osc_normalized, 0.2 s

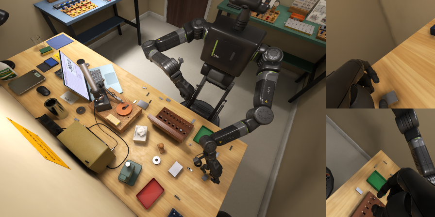R 392 -54 997, -2 0 -100, -18 98 0, 6, tips 15 32 124, 16 62 125, 7 44 74, -10 40 66, -22 39 59. L 645 290 805, 22 1 -98, -22 -97 -6, 21, tips 16 -22 106, 17 -72 108, 6 -44 74, -10 -40 66, -22 -39 60. Base. Camera 926 139 1712, -45 -29 -84, -59 80 4

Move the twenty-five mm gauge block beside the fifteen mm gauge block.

[0.000, 0.000, 0.000, 0.000, 0.000, 0.000, 0.89, 0.000, 0.000, 0.000, 0.000, 0.000, 0.000, 0.000, 0.000, 0.000, 0.000, 0.000, 0.000, 0.000, 0.000, 0.000, 0.000, 0.000, -0.020, 0.000, 0.000, 0.000, 0.55, 0.000, 0.000, 0.000, 0.000, 0.000, 0.000, 0.000, 0.000, 0.000, 0.000, 0.000, 0.000, 0.000, 0.000, 0.000, 0.000, 0.000, 0.000]
